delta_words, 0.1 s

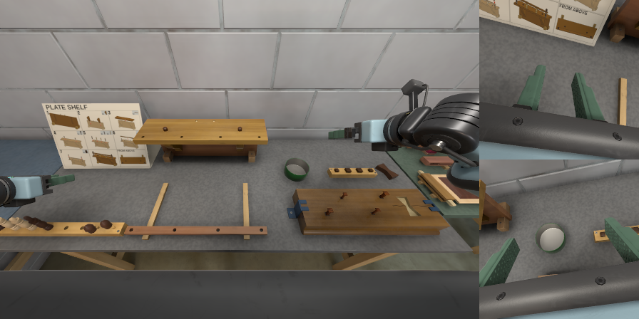R 323 283 364, -6 66 75, 100 0 8, 110. L -530 386 283, -2 67 74, 100 0 3, 35. Base. Head 0 47. Camera 1400, 0 73 68, 100 0 0

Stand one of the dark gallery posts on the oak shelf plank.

R down 2 tipaway 0 L left 39 down 15 near 37 tipaway 0 B500500500
